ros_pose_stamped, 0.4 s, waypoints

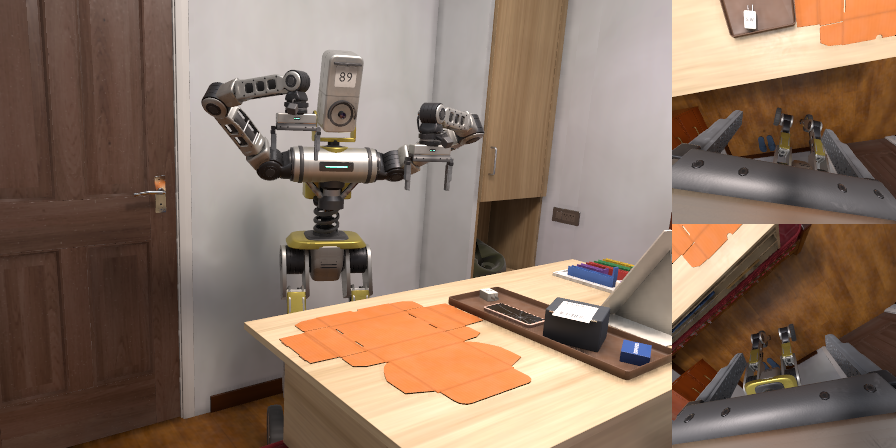R 362 -170 368, 1 0 -100, 0 -100 0, 110. L 426 212 294, 0 0 -100, 0 -100 0, 110. Base. Camera 1972 -352 507, -96 18 -20, 18 98 4
right_pose: {position: {x: 0.3622, y: -0.1698, z: 0.3682}, orientation: {x: -1.000, y: 0.000, z: -0.003, w: 0.001}}
right_gripper: {position: 0.1100}
left_pose: {position: {x: 0.4261, y: 0.2121, z: 0.2940}, orientation: {x: 1.000, y: 0.001, z: 0.002, w: 0.000}}
left_gripper: {position: 0.1100}
base: {forward: 0.0000, left: 0.0000, turn_left: 0.000}

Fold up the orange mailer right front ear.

right_pose: {position: {x: 0.3659, y: -0.1704, z: 0.3668}, orientation: {x: -1.000, y: 0.000, z: 0.000, w: 0.001}}
left_pose: {position: {x: 0.4293, y: 0.2116, z: 0.2926}, orientation: {x: 1.000, y: 0.000, z: 0.000, w: 0.000}}
base: {forward: 0.0873, left: 0.0000, turn_left: 0.001}
